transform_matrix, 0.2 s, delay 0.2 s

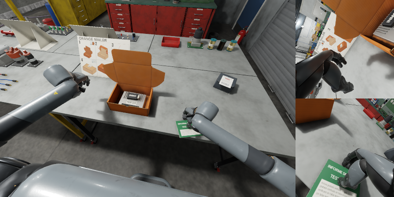R 488 -158 22, -22 -2 -98, 96 15 -22, 40, tips 17 18 123, 26 75 125, 6 75 125, -15 75 121. L 500 472 174, 0 35 -94, -100 0 0, 63, tips 16 -7 124, 27 -86 124, 6 -86 125, -16 -86 121. Base. Camera 124 15 653, 61 12 -78, 19 -98 0
right matrix: -0.154 0.964 -0.215 0.488 0.988 0.153 -0.022 -0.158 0.011 -0.216 -0.976 0.022; gripper: 0.040; thumb: 0.017 0.018 0.123; index: 0.026 0.075 0.125; middle: 0.006 0.075 0.125; ring: -0.015 0.075 0.121
left matrix: 0.005 -1.000 0.002 0.500 -0.936 -0.004 0.352 0.472 -0.352 -0.003 -0.936 0.174; gripper: 0.063; thumb: 0.016 -0.007 0.124; index: 0.027 -0.086 0.124; middle: 0.006 -0.086 0.125; ring: -0.016 -0.086 0.121
base: 0.000 0.000 0.000

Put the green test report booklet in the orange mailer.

right matrix: -0.124 0.968 -0.218 0.453 0.992 0.123 -0.016 -0.167 0.012 -0.218 -0.976 0.022; index: 0.026 0.074 0.125; middle: 0.006 0.075 0.124; ring: -0.016 0.075 0.121
left matrix: 0.005 -1.000 0.002 0.501 -0.936 -0.004 0.352 0.472 -0.352 -0.003 -0.936 0.174; index: 0.028 -0.086 0.125
